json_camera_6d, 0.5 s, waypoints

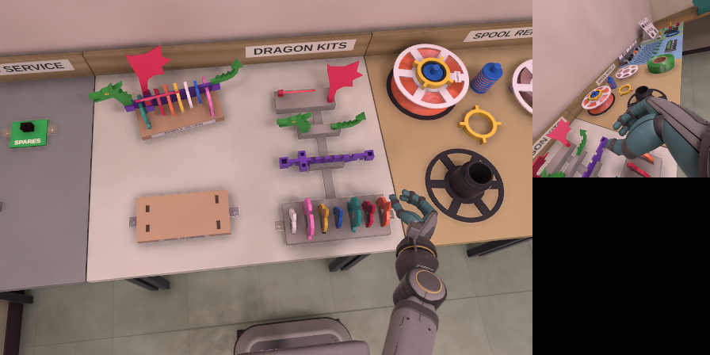R 259 39 796, -40 -61 69, 91 -17 38, 15, tips 13 25 104, 18 53 106, 3 53 105. Base. Camera 981, 3 -35 -93
{"arm": {"position": [0.259, 0.039, 0.796], "rotation": [0.114, -0.778, -0.618, 0.911, -0.167, 0.377], "gripper": 0.015, "thumb": [0.013, 0.025, 0.104], "index": [0.018, 0.053, 0.106], "middle": [0.003, 0.053, 0.105]}, "base": [0.000, 0.000, 0.000]}

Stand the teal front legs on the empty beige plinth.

{"arm": {"position": [0.208, 0.065, 0.906], "rotation": [-0.061, -0.901, -0.429, 0.994, -0.096, 0.059], "gripper": 0.015, "thumb": [0.013, 0.026, 0.105], "index": [0.018, 0.053, 0.106], "middle": [0.003, 0.052, 0.105]}, "base": [0.000, 0.000, 0.000]}
